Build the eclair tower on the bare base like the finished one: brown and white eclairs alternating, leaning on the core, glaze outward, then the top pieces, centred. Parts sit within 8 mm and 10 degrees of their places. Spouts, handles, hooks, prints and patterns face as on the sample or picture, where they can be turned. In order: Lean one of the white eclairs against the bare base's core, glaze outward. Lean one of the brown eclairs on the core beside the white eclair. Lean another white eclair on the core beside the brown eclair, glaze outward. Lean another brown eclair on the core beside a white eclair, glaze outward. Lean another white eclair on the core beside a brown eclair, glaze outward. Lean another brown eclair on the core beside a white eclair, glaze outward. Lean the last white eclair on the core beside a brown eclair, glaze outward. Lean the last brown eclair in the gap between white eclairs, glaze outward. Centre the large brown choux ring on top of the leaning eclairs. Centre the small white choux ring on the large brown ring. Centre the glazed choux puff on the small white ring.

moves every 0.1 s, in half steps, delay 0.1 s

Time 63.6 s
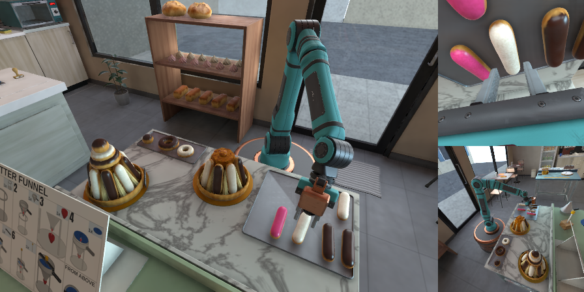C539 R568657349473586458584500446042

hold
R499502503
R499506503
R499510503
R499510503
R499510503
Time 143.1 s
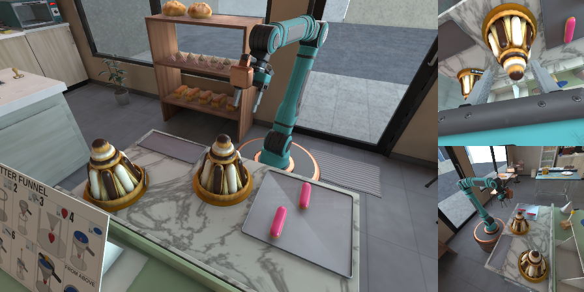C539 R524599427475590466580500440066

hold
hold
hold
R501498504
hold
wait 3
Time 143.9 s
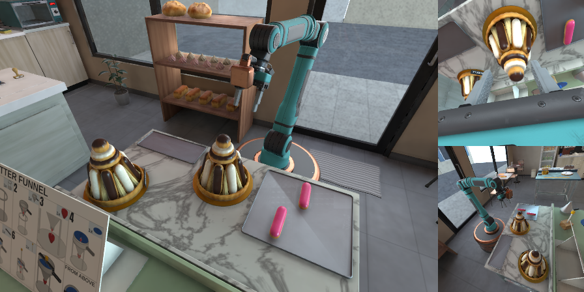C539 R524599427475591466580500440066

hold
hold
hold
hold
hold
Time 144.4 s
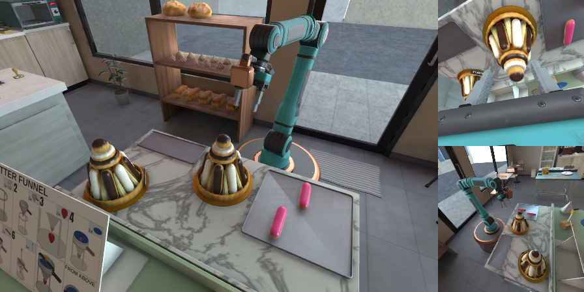C539 R524599428475591466580500440066

hold
hold
hold
hold
hold
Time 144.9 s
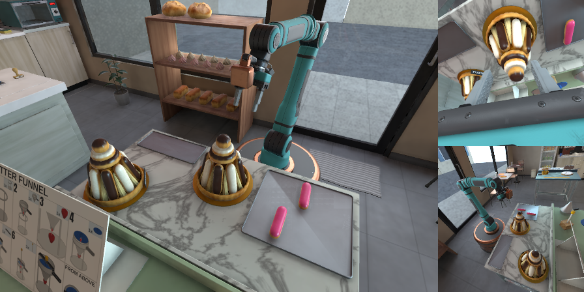C539 R524599428475591466580500440066

done
